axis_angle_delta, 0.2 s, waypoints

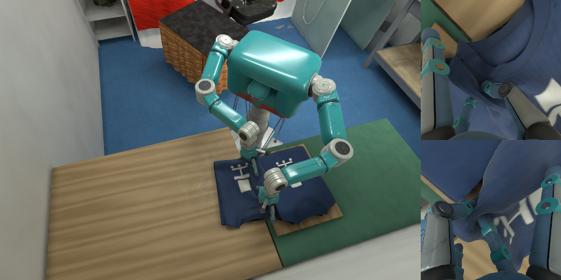R 458 140 86, 7 21 -97, 79 -61 -8, 4, tips 0 -32 122, 85 0 117, 0 -15 117, -76 0 122. L 602 298 86, 14 8 -99, 77 -64 6, 2, tips 0 -9 118, 83 0 119, 0 -24 120, -83 0 119. Base. Camera 971 255 1132, -42 -28 -86, -56 83 0

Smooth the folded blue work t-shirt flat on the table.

right position: -0.2 0.2 0.1; rotation: 0.86 0.50 -0.02 0.3; gripper: 0.0; thumb: 0.0 3.3 -1.8; index: 0.0 0.0 0.0; middle: 0.0 -2.8 -3.5; ring: 0.0 0.0 0.0
left position: -0.3 0.2 0.1; gripper: 0.0; thumb: 0.0 -2.1 -2.1; index: 0.2 0.0 -0.2; middle: 0.0 3.6 -2.5; ring: -0.2 0.0 -0.2
